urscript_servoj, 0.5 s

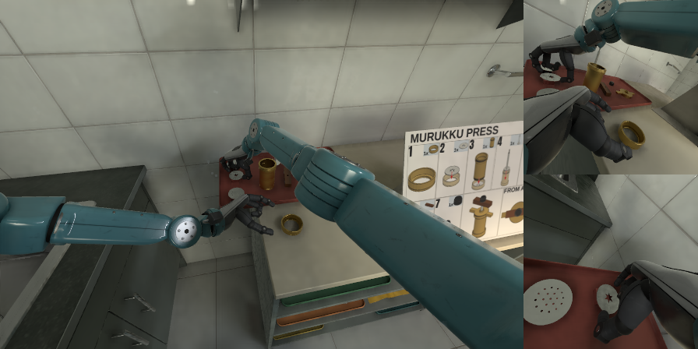R joints 91 -10 -62 8 82 -53 -39, 709 -17 15, 0 0 -100, 67 74 0, 35, tips 15 14 110, 15 86 110, 6 44 74. L joints 98 23 -123 100 130 19 31, 494 -91 38, -23 -88 -42, -97 26 -1, 50, tips 15 -2 125, 15 -91 125, 6 -44 74. Torso joints 232. Base. Head -10 40. Camera 183 -14 456, 75 -13 -64, -17 -98 0
servoj([1.5928, -0.1805, -1.0814, 0.1309, 1.4286, -0.9307, -0.6855]) # right
rq_move(161) # right
set_thumb([0.015, 0.014, 0.110]) # right
set_index([0.015, 0.086, 0.110]) # right
set_middle([0.006, 0.044, 0.074]) # right
servoj([1.7172, 0.4031, -2.1433, 1.7498, 2.2731, 0.3363, 0.5406]) # left
rq_move(121) # left
set_thumb([0.015, -0.002, 0.125]) # left
set_index([0.015, -0.091, 0.125]) # left
set_middle([0.006, -0.044, 0.074]) # left
set_torso([0.232])
set_base([0.000, 0.000, 0.0000])
set_head([-0.1748, 0.6987])

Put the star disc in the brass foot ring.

servoj([1.5752, -0.1481, -1.0723, 0.2174, 1.3797, -0.9399, -0.6262]) # right
rq_move(164) # right
set_index([0.015, 0.082, 0.110]) # right
servoj([1.7230, 0.4035, -2.1457, 1.7542, 2.2779, 0.3384, 0.5386]) # left
set_torso([0.231])
set_base([0.000, 0.000, -0.0001])
